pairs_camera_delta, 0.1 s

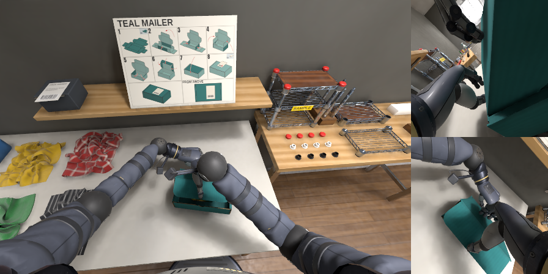R -29 168 597, -3 80 60, -23 -59 78, 84, tips 15 -3 125, 21 97 125, 4 97 125, -13 97 122, -27 95 107. L -17 144 769, 44 58 69, -89 18 42, 22, tips 15 -29 124, 24 -65 125, 7 -65 126, -10 -40 66, -21 -39 60. Base. Head 0 50. Camera 736, 0 -64 -77

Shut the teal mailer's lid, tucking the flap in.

R: position x=+0 y=+1 z=+2 rotation rx=+0.8 ry=+0.2 rz=-0.2 grip=-1 thumb thumb_x=+0 thumb_y=+2 thumb_z=+0 index index_x=+0 index_y=+0 index_z=+0 middle middle_x=+0 middle_y=+0 middle_z=+0 ring ring_x=+0 ring_y=+0 ring_z=+0 little little_x=-1 little_y=+2 little_z=-1 | L: position x=+0 y=+1 z=-1 grip=+1 thumb thumb_x=+0 thumb_y=+0 thumb_z=+0 index index_x=-1 index_y=+0 index_z=+0 middle middle_x=+0 middle_y=+0 middle_z=+0 ring ring_x=+0 ring_y=-1 ring_z=-1 little little_x=+1 little_y=+0 little_z=-1 | base forward=+0 left=+0 turn_left=+0.0 | head pan=-0.1 tilt=-0.1
